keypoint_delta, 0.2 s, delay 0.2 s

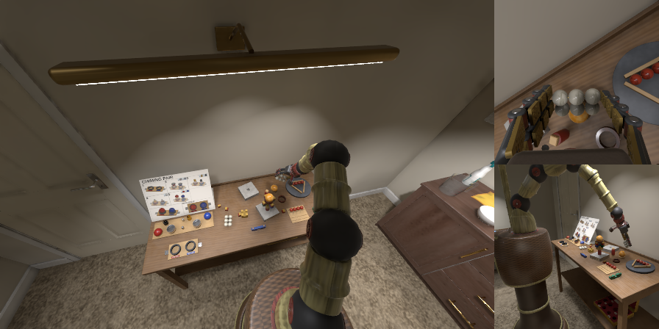R 255 897 776, -22 84 50, 92 34 -17, 76. Camera 1057, 0 71 70, 100 0 0

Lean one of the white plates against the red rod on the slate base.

R601527503520519487512476533
